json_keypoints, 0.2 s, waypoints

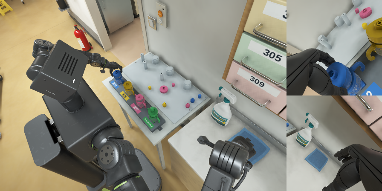R 376 -426 389, 0 0 -100, 100 0 0, 81, tips 13 -10 103, 18 89 104, 3 90 105, -11 90 102, -24 88 86. L 364 439 105, -2 0 -100, -99 16 2, 51, tips 13 -7 105, 20 -71 105, 6 -71 105, -8 -33 52, -18 -33 47. Base. Camera 101 -452 1009, 26 54 -80, 79 -60 -15
{"right": {"points": [376.7, -425.8, 509.0, 326.1, -425.7, 389.2, 426.7, -425.7, 388.9], "thumb": [12.5, -10.3, 103.3], "index": [17.8, 89.0, 104.3], "middle": [3.3, 89.6, 105.3], "ring": [-10.6, 89.9, 102.2], "little": [-23.7, 87.8, 85.8]}, "left": {"points": [365.7, 438.9, 224.6, 328.5, 444.5, 105.2, 398.7, 433.5, 104.0], "thumb": [12.9, -7.4, 104.7], "index": [19.7, -71.2, 105.4], "middle": [5.6, -71.1, 105.2], "ring": [-8.2, -33.4, 51.9], "little": [-17.6, -33.0, 46.6]}, "base": [0.0, 0.0, 0.000]}

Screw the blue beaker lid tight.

{"right": {"points": [376.3, -425.7, 509.2, 325.9, -425.7, 389.2, 426.5, -425.6, 389.1]}, "left": {"points": [365.8, 440.3, 225.2, 340.1, 451.9, 105.2, 391.9, 429.2, 105.2], "thumb": [13.3, -30.2, 101.5], "index": [18.7, -58.1, 104.4], "middle": [5.5, -58.0, 103.0], "ring": [-8.2, -33.5, 51.0], "little": [-17.4, -32.9, 45.3]}, "base": [0.0, -0.1, 0.000]}
